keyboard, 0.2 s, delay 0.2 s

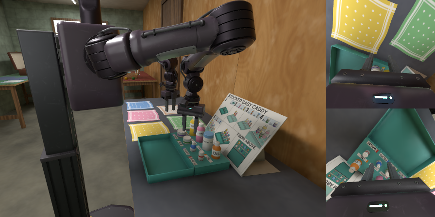R 124 323 671, 0 100 0, -91 0 42, 39. L 49 333 984, 0 100 0, 83 0 56, 41. Base. Camera 493, 0 32 95, 100 -1 0

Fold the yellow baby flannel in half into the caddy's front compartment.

R> a11 f1 w37 q7 L> a10 r1 w25 e6
